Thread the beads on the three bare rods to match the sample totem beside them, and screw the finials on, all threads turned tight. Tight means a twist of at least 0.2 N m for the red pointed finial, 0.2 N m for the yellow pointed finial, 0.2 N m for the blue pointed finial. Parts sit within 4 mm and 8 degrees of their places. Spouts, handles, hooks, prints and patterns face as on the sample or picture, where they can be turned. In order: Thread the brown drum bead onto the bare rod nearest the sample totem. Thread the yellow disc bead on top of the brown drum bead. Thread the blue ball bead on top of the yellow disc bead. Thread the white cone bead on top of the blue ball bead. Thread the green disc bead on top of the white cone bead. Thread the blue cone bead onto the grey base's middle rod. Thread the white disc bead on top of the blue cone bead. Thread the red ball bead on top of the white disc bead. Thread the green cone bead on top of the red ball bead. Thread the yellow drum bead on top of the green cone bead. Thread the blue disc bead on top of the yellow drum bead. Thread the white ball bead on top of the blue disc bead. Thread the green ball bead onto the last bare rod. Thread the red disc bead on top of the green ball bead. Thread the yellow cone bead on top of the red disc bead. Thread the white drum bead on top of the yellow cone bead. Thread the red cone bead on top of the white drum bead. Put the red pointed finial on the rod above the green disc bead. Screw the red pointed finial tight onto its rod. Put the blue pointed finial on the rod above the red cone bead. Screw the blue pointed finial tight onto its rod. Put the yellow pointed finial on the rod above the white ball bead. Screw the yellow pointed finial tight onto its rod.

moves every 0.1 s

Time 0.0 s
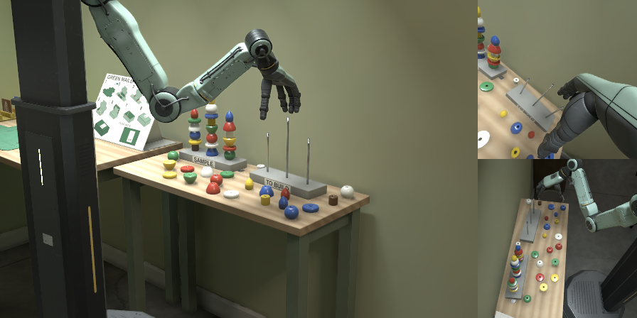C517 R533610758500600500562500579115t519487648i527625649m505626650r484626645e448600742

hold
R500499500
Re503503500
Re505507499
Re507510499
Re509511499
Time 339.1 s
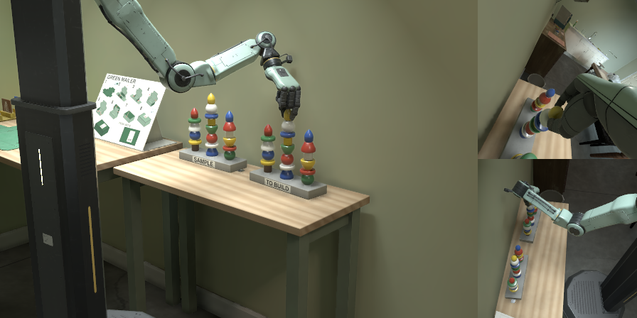C517 R546618788499600497550498413014t521533648i520580650m508554576r487551568e453584777

R500499500503490500500t500497500i500501500
R499499500503482500500t500493500i500505499m500499503r500499503
R499499500501475499500t499493500i499507499m500500507r500499506
R500500499500468499500i499506500m500500507r500499506
R500500499500463500500i500502500m500500507r500499507
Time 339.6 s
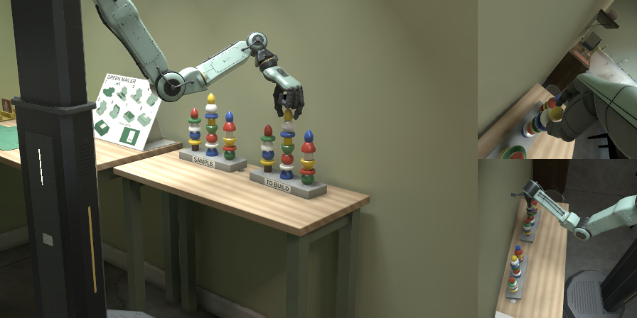C517 R546618788500600500583500445025t521526648i519588650m508553583r487550574e446590771

R500500499500461500500t499499501m500499506r500499506
R500500499501462500500i500499500m500500503r500499505
R500500499501463500500m500500503
R500500499501464500500
R500501500501464500500
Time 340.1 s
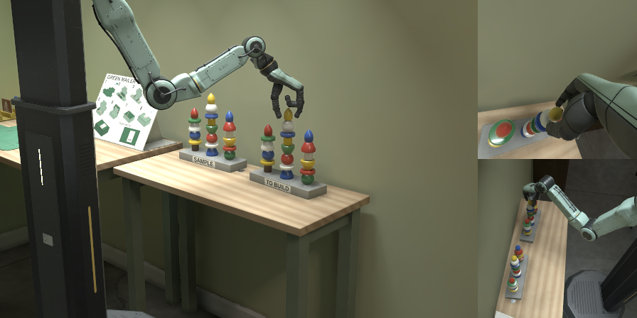C517 R546618788500600499599501513025t520525649i520587650m508552589r487549580e440594761

R500501500501464500500
R501500499501465500500
R501500499501465500500
R500500500501464500500
R500500500500463501500
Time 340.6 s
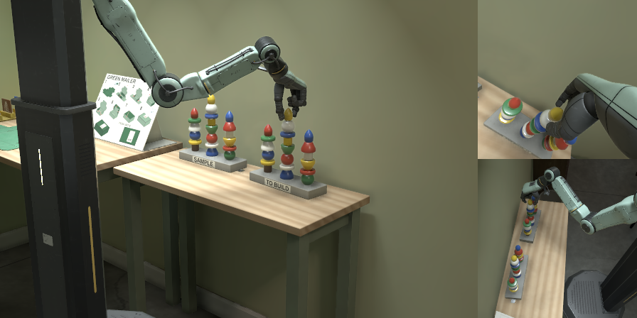C517 R546618788501600499568500573025t520525649i520587650m508552589r487549580e447591755

R500500500500462501500
R501500500501460501500
R501500499501459501500
R500499499500460501500
R500499500500461501500
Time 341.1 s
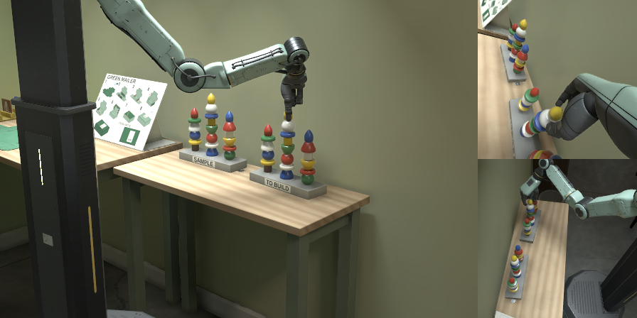C517 R546619787501600500499500600025t520525649i520587650m508552589r487549580e465579753

R500499501500463501500
R500499501500467501500
R500499500500473500500
R500499500500486500500
hold
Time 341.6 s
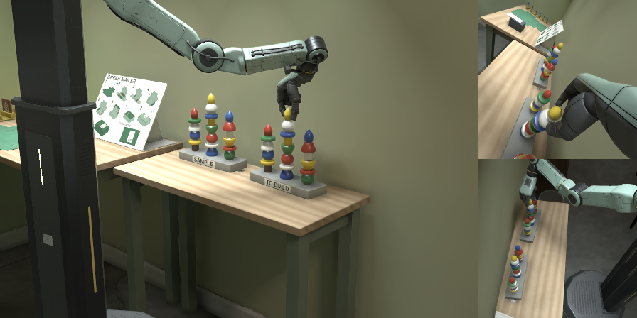C517 R547618788500600501455500589025t520525649i520587650m508552589r487549580e479564756

R499499500499500500500
hold
hold
R500501500500501500500t500504499i500499500
R500501500500502500500t499507499i500495500
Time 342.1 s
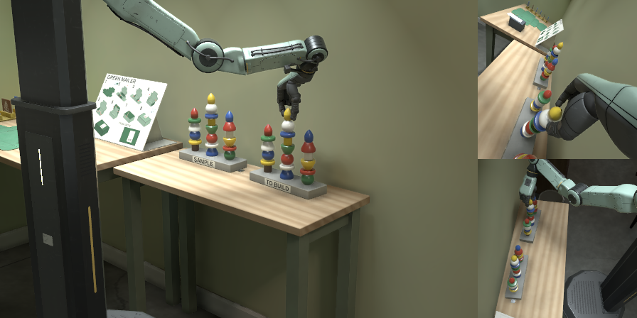C517 R547618788500600500456500590023t520527649i520587650m508552589r487549580e479564756

R500500499500503500500t500510500i501492501
R500499499500503500500t500510500i501490500
R500500500500503500500t500510500i501489500
R500500501500505500500t500503499i500495499
R500500500500514500500t502513496i502486496m500500497r500500497
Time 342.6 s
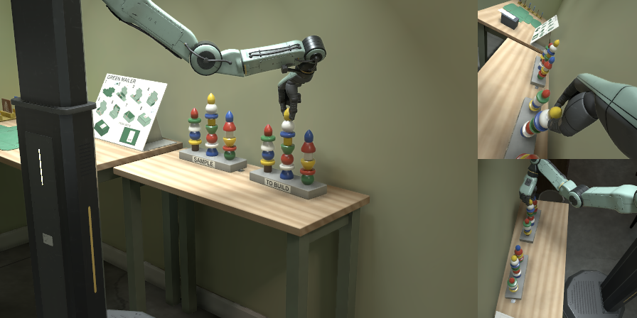C517 R547618788500600500464500593013t519534649i520578651m508553589r487549580e478566755

R500501500500525500500t503524491i504477491m500500496
R500500500500533500500t503527490i504475490r500500496
R500500500500537500500t503528490i505473490m500500496r500500497
R499500500500539499500m500500496r500500497
R499500500500540499500t503528491m500500496r500500497
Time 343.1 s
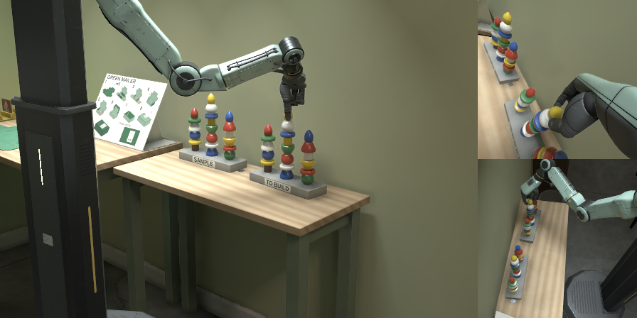C517 R547618787500600500530501596010t518535648i523577650m508553582r487549574e462582753

R499500501500540500500m500500496r500500497
R499500501500539500500t505528491m500500496r500501497
R499500501500538499500
R499500501500537499500t507528491m500501497r500501497
R499500502500536500500
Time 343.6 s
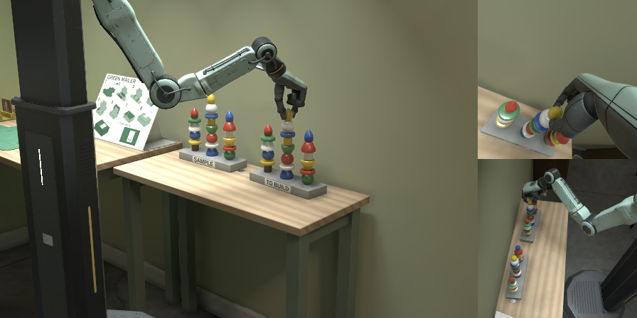C517 R546618787500600501586500551011t518535648i523577650m508553577r487550570e445592756

R499500502499535500500
R500500502499534500500r500501498
R500500502499535500500
R500500502499535500500
R500500503499535500500t508528490i502474490r500501500
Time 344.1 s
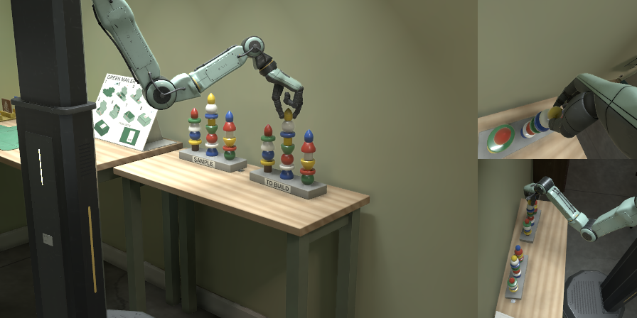C517 R546618787500600501599500487011t518535648i523577650m508554576r487551567e440594762

R500500503499536500500
R500500503499537500500
R501500503499538501500
R501500503499540501500
R501500503499537501500
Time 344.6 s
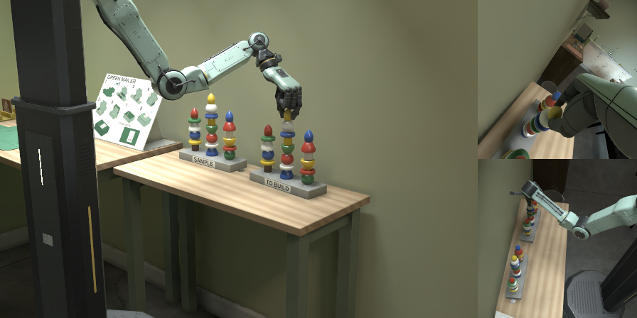C517 R546619787501600501565500424011t520535648i522577650m508554576r487552567e447589772

R502500503499531501500
R502499502499520501500
hold
hold
R501500502500498500500t506524493i503477493
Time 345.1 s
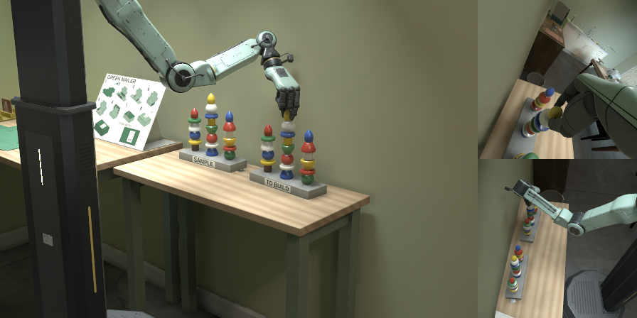C517 R546619787500600500545500411011t520535648i522577650m508554576r487552567e453584776

R502500502500497500500t503510498i501490498
R502500502500497501500t500499500i500500499
R502500502500497501500i500500499
R501500501500497501500t500499500
R500500501499495501500i501500500
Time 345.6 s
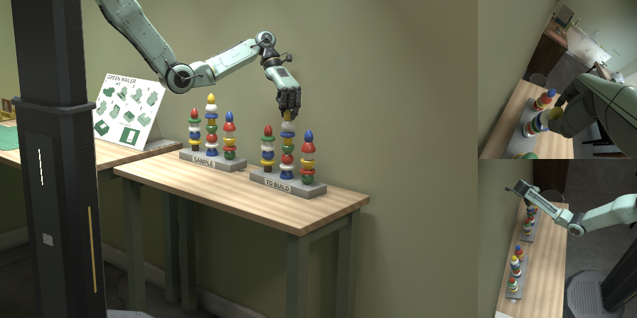C517 R546618788500600500550500414014t519533649i521580650m508554576r487552567e453584776

R500500500499486500500t500498500i500501500
R500500500500475500500t501493499i500506500m500499503r500499502
R499500500500467500500t500493500i498508500m500499507r500498506
R499500499500463500500i498505500m500498509r500499506
R500501499501462500500m499500507r500499507
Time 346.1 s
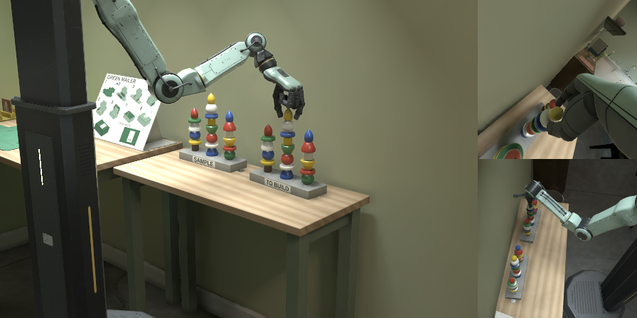C517 R546618788500600500588500453024t519526648i520587650m508552584r487550573e444591769

R500500500501462500500m499500506r500499506
R500500500500463500500m500500503r500498505
R500500499500464500500m500500503r500499503
R500500499501465500500
R500501500501465500500
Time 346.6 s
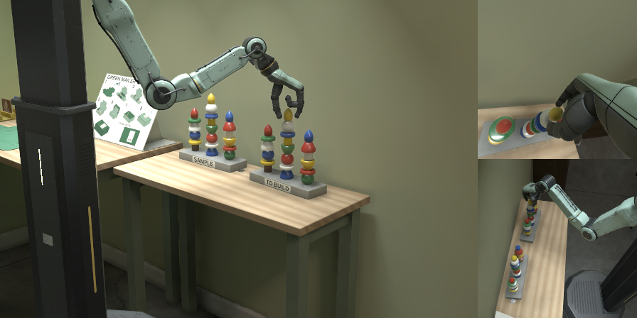C517 R546618788500600499598500520024t519526649i520587650m508552589r487548579e440594760

R500501500501465500500
R500500499501464500500
R500500499501463501500
R501500500500463501500
R501500500500463501500
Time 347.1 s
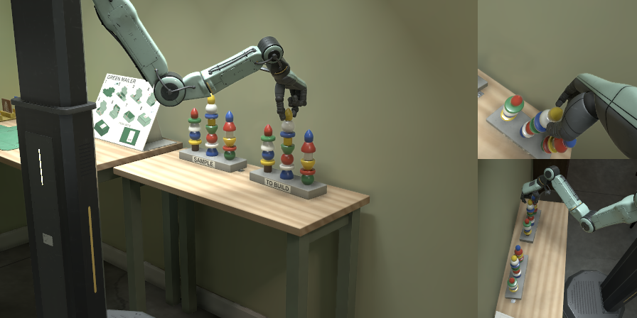C517 R546619787501600499562500578024t519526649i520587650m508552589r487549579e449590755

R500500500501461501500
R500500500501460501500
R501500499500460501500
R500499500500461501500
R500499501500462501500
